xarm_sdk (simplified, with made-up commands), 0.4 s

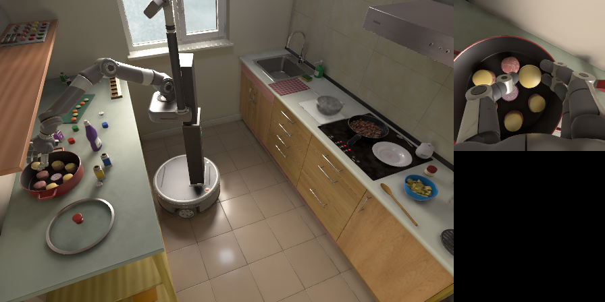R 662 587 123, 50 25 -83, 62 -77 15, 45, tips 0 -34 176, 30 29 177, 0 34 178, -30 100 174. Base. Camera -294 1589 1122, -3 -73 -68, -100 4 0
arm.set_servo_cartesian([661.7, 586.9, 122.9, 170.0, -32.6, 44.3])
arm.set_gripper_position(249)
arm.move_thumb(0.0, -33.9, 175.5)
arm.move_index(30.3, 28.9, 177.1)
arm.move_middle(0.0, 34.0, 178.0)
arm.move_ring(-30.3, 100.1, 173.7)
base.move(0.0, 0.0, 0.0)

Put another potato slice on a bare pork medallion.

arm.set_servo_cartesian([661.6, 645.5, 120.1, 171.5, -29.5, 43.4])
arm.set_gripper_position(168)
arm.move_thumb(0.0, -30.6, 175.1)
arm.move_index(30.3, 28.8, 177.2)
arm.move_middle(0.0, 28.0, 177.0)
arm.move_ring(-30.3, 100.4, 173.6)
base.move(0.1, 0.0, 0.0)
